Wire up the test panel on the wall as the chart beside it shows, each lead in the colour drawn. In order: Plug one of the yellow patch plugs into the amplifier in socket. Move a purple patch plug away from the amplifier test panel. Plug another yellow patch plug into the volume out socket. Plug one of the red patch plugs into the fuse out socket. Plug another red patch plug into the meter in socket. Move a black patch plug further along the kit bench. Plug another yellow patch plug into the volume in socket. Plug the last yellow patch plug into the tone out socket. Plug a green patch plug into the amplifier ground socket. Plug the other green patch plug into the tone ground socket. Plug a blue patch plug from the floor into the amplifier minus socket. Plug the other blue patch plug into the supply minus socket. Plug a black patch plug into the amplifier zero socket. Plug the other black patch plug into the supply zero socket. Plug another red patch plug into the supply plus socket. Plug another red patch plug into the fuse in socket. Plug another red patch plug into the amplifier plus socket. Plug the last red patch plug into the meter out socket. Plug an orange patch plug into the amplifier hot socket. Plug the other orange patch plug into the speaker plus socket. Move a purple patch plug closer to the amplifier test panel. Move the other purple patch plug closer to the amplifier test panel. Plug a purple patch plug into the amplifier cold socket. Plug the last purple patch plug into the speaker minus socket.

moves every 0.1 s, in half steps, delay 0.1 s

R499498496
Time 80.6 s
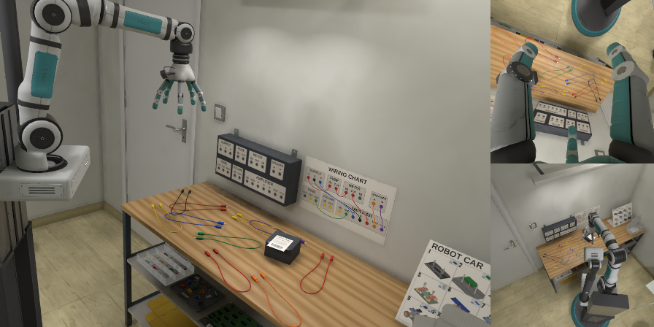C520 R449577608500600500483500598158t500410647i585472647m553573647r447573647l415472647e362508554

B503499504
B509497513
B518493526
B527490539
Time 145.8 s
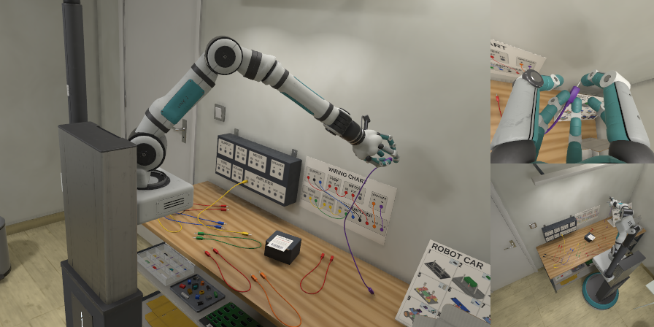C520 R629606567579555528521520404041t500464647i535489647m521529647r501512645l493491645e491526538

R484600485495490515500
R489600483497492514500
R493600481497492514500
R495600481499492513500
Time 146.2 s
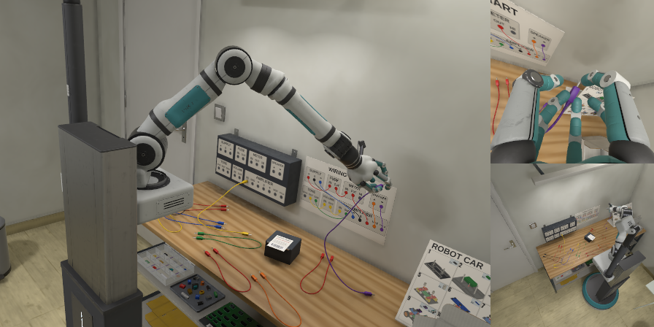C520 R627629564570564532525519405041t500464647i535489647m521529647r501512645l493491645e500534537

R499600479498492511500
R502598478497494510500
R504598477499494509500
R508598476499492509500
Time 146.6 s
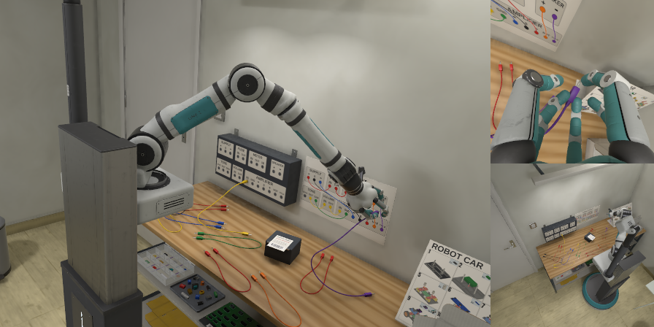C520 R627652560562571534529520406041t500464647i535489647m521529647r501512645l493491645e510546534

R510598475498492507500
R510598475500494506500
R510598475500494504500
R510598475499492503500
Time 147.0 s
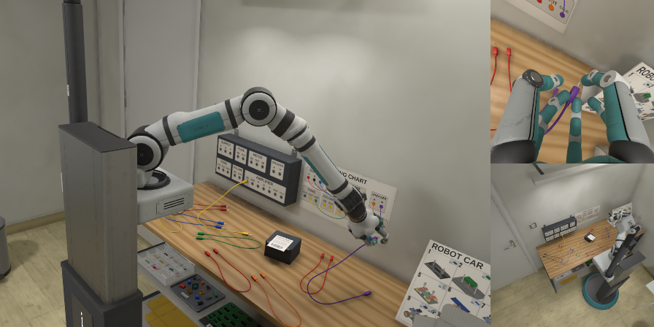C520 R630675554556574537533522408041t500464647i535489647m521529647r501512645l493491645e519564531

R508598476499492503500
R510598475499492503500
R509598479500492500500
R506598483499492498500
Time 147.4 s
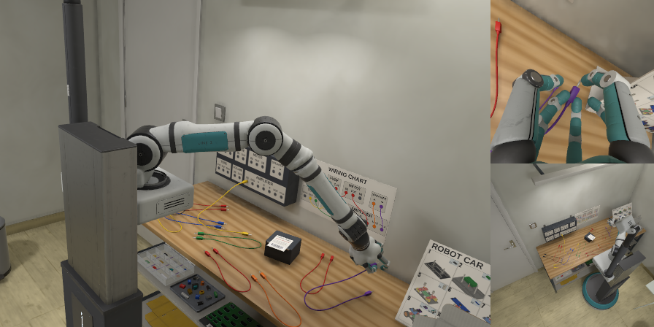C520 R633698549551576540538522410041t500464647i535489647m521529647r501512645l493491645e524586527

R504594483499494498500
R502582489499494498500
R498566494
R497536497499498498500
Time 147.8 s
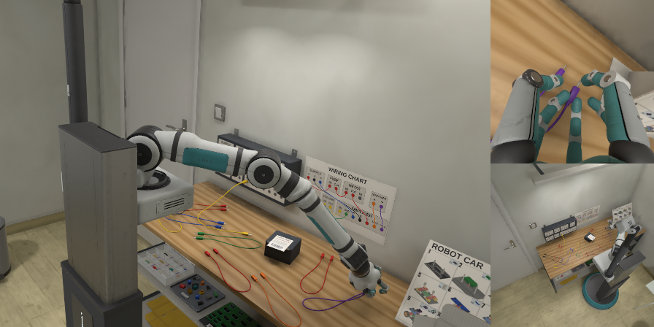C520 R634719546549576543543521412041t500464647i535489647m521529647r501512645l493491645e524608525

R497508499
R498496501499500498500
hold
hold
